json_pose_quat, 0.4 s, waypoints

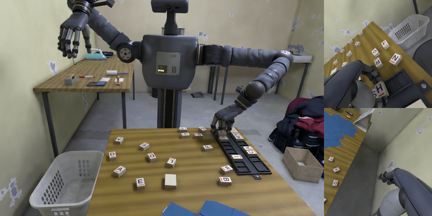R 478 -274 367, 0 0 -100, 100 0 0, 96, tips 15 -12 123, 21 106 124, 4 106 125, -13 107 122, -28 104 102. L 355 274 39, 0 0 -100, -21 98 0, 31, tips 15 -22 124, 23 -68 125, 7 -67 125, -10 -42 58, -22 -41 52. Base. Camera 1180 111 465, -92 -12 -38, -14 99 3
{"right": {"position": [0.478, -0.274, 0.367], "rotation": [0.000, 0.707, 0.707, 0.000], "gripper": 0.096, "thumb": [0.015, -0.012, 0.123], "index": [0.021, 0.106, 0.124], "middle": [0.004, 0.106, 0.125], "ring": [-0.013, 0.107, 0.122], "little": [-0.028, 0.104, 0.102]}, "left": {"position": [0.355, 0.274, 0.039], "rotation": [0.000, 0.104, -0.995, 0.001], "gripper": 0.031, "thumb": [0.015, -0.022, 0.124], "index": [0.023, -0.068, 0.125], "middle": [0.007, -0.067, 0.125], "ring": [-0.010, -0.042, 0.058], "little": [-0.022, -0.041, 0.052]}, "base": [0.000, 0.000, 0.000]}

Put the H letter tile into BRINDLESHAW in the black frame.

{"right": {"position": [0.478, -0.273, 0.367]}, "left": {"position": [0.355, 0.274, 0.027], "rotation": [0.000, 0.103, -0.995, 0.001], "gripper": 0.016, "thumb": [0.016, -0.029, 0.123], "index": [0.024, -0.065, 0.125], "middle": [0.006, -0.063, 0.124], "ring": [-0.011, -0.042, 0.057], "little": [-0.021, -0.040, 0.053]}}
